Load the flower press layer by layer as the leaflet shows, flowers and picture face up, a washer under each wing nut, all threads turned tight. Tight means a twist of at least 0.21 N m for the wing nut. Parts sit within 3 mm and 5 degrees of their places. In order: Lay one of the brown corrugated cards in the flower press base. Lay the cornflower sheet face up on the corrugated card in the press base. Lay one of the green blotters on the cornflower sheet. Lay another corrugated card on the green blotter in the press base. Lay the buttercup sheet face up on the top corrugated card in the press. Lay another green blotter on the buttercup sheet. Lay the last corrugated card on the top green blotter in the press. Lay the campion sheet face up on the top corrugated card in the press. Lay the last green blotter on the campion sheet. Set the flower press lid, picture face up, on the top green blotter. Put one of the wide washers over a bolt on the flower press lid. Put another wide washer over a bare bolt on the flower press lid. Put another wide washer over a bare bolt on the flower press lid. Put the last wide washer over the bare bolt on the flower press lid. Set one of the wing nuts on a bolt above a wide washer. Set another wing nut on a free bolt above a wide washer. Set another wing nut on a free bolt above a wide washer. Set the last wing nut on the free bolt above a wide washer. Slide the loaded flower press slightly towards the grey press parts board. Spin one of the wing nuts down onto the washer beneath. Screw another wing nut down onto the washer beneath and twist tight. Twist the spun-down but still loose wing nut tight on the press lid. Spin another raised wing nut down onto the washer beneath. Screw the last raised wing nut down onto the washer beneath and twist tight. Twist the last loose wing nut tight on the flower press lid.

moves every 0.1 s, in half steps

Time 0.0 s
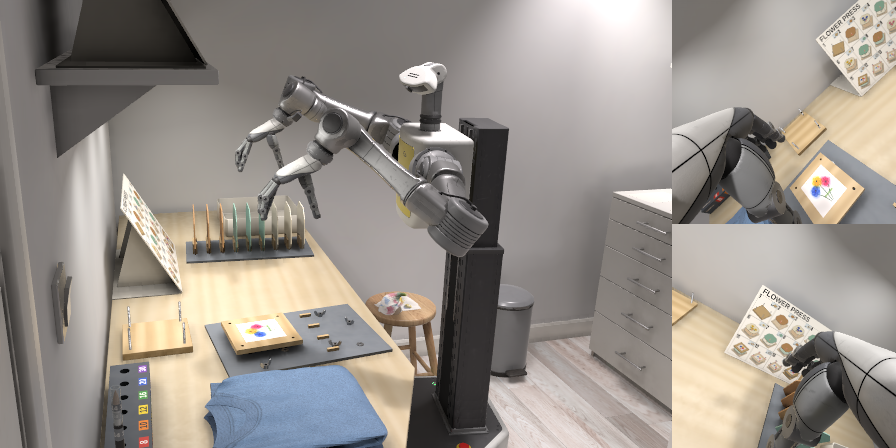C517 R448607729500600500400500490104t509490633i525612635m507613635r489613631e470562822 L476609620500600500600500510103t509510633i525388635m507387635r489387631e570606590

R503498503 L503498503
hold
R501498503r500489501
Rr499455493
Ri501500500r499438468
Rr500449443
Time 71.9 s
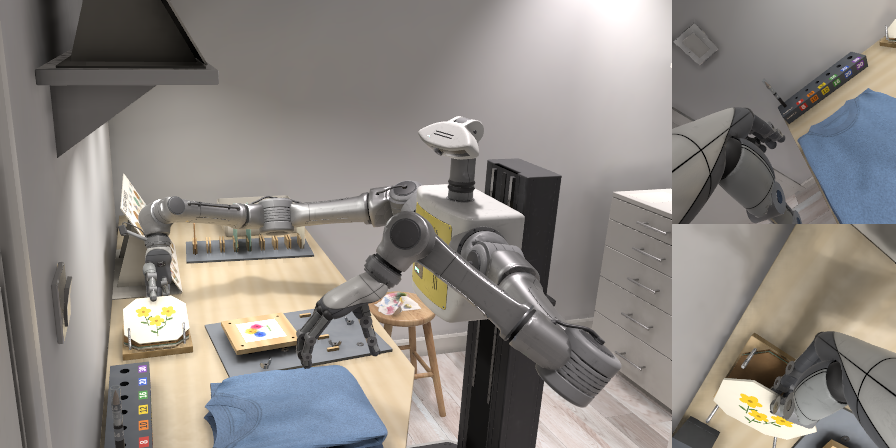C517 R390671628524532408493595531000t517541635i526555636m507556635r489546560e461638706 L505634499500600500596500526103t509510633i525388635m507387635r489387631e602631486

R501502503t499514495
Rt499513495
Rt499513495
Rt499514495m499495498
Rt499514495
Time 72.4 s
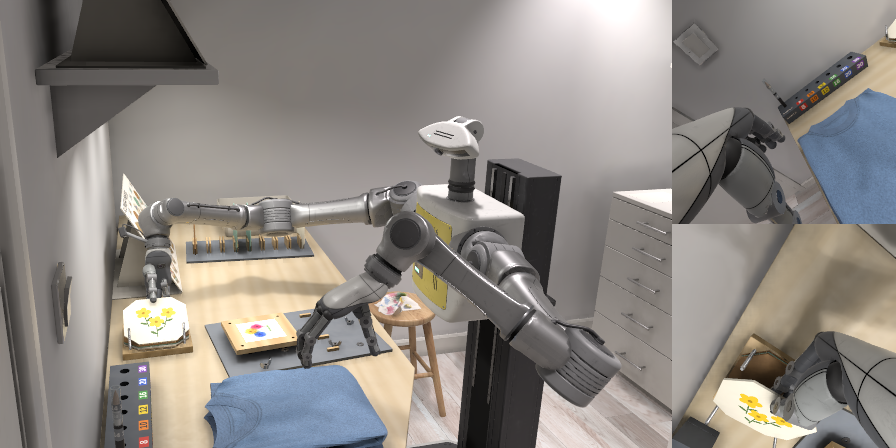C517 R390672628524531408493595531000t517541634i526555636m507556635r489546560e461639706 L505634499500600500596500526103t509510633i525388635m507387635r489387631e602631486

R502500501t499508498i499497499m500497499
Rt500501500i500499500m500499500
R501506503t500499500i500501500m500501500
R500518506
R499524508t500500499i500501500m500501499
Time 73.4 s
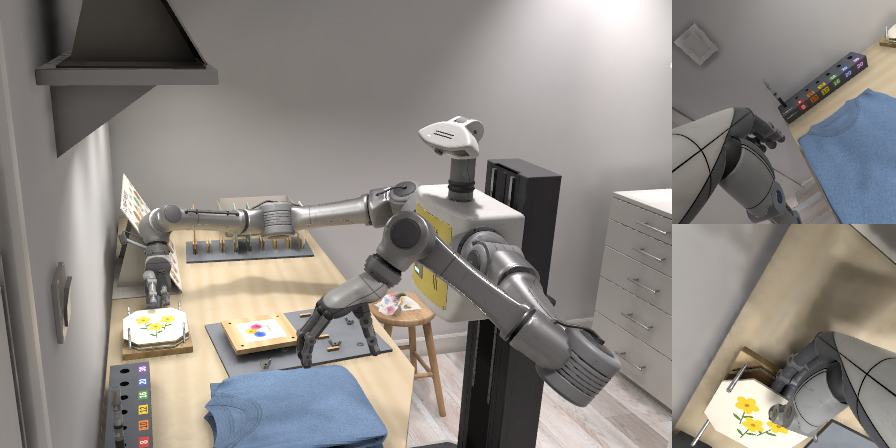C517 R389678632524531408493595531018t515532634i526567636m507566635r489544565e462641707 L505634499500600500596500526103t509510633i525388635m507387635r489387631e602631486

R493482531t500499500i500503499m500505500r500499506
R492468542m500499500
R492448542t500502500e495460509
R496420528
R501406526501498503500r500500501
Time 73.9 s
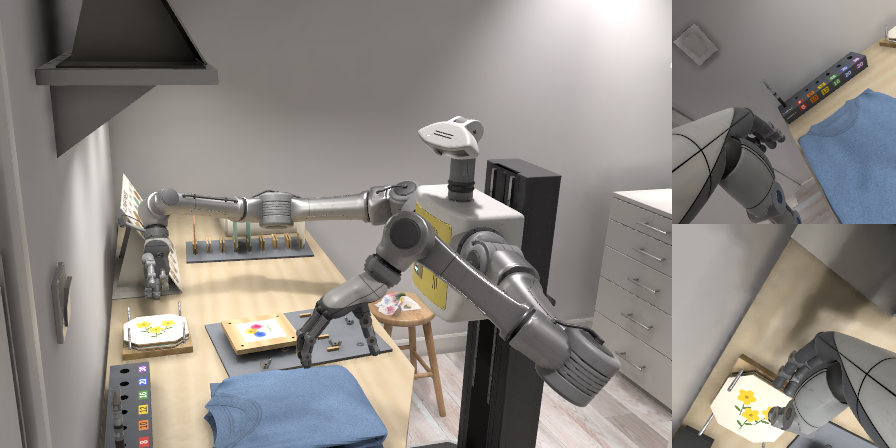C517 R386666641523531408493595531022t515532634i526569635m507569635r489543571e461633710 L505634499500600500596500526103t509510633i525388635m507387635r489387631e602631486

R511416536504492506500
R520434556507486511500
R532452577509482516500
R538466590512478519500
R541470593513474522500
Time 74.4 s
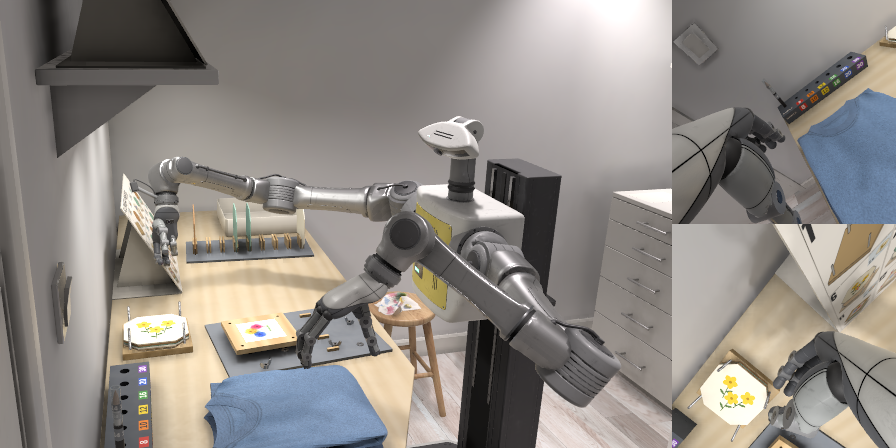C517 R392650658530542414478590536021t515532634i526569635m507569635r489543571e464626725 L505634499500600500596500526103t509510633i525388635m507387635r489387631e602631486

R542472591514474520500
R544472592512476519500
R544472590512476519500
R543470589514474520500
R542470591514474520500
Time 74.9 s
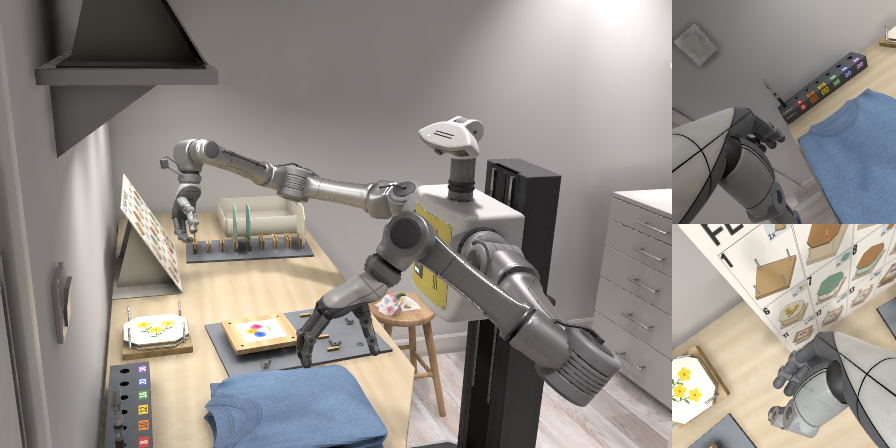C517 R404643683538559429452578539021t515532634i526569635m507569635r489543571e474622746 L505634499500600500596500526103t509510633i525388635m507387635r489387631e602631486

R543472589514476520500e547476564
R544470590513476522500e548474562
R544470590512476519500e553472559
R543470589512476519500e556472556
R543470589514476520500e562474554
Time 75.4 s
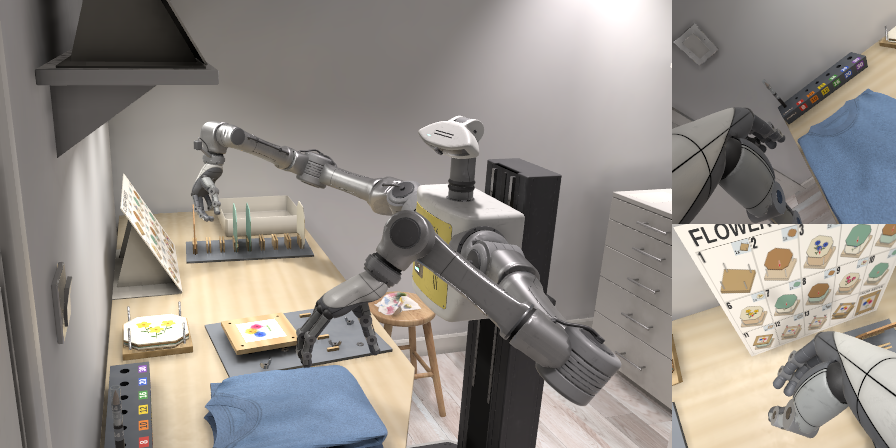C517 R415636708539575447429561535021t515532634i526569635m507569635r489543571e490615764 L505634499500600500596500526103t509510633i525388635m507387635r489387631e602631486

R544472590514476520500
R544472590514476520500
R545472588514476520500
R547470589514476520500
R544472590514476520500
